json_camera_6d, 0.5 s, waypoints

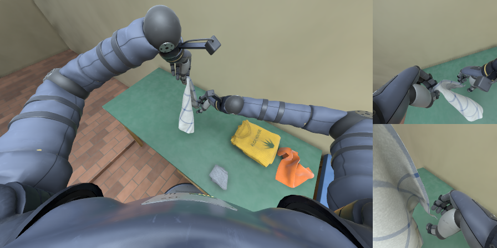R 62 -86 653, -57 40 71, 5 -85 52, 33, tips 15 23 124, 21 70 125, 4 71 125, -12 71 122, -27 74 109. L -7 -165 462, 1 53 85, -22 83 -51, 0, tips 15 -46 122, 21 -58 125, 4 -55 124, -13 -53 122, -28 -55 109. Base. Head 3 58. Camera 1528, 0 -53 -85
{"right": {"position": [0.062, -0.086, 0.653], "rotation": [-0.817, -0.336, -0.468, 0.050, -0.850, 0.524], "gripper": 0.033, "thumb": [0.015, 0.023, 0.124], "index": [0.021, 0.070, 0.125], "middle": [0.004, 0.071, 0.125], "ring": [-0.012, 0.071, 0.122], "little": [-0.027, 0.074, 0.109]}, "left": {"position": [-0.007, -0.165, 0.462], "rotation": [0.974, 0.188, -0.123, -0.225, 0.828, -0.513], "gripper": 0.000, "thumb": [0.015, -0.046, 0.122], "index": [0.021, -0.058, 0.125], "middle": [0.004, -0.055, 0.124], "ring": [-0.013, -0.053, 0.122], "little": [-0.028, -0.055, 0.109]}, "base": [0.000, 0.000, 0.000], "head": [0.052, 1.014]}

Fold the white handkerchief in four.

{"right": {"position": [0.063, -0.086, 0.653], "rotation": [-0.817, -0.336, -0.468, 0.050, -0.850, 0.524], "gripper": 0.021, "thumb": [0.015, 0.030, 0.124], "index": [0.021, 0.065, 0.125], "middle": [0.004, 0.066, 0.125], "ring": [-0.012, 0.066, 0.122], "little": [-0.027, 0.067, 0.109]}, "left": {"position": [-0.007, -0.165, 0.462], "rotation": [0.974, 0.192, -0.116, -0.225, 0.827, -0.515], "gripper": 0.000, "thumb": [0.016, -0.051, 0.119], "index": [0.020, -0.051, 0.123], "middle": [0.004, -0.055, 0.124], "ring": [-0.013, -0.053, 0.122], "little": [-0.028, -0.055, 0.109]}, "base": [0.000, 0.000, 0.001], "head": [0.049, 1.014]}
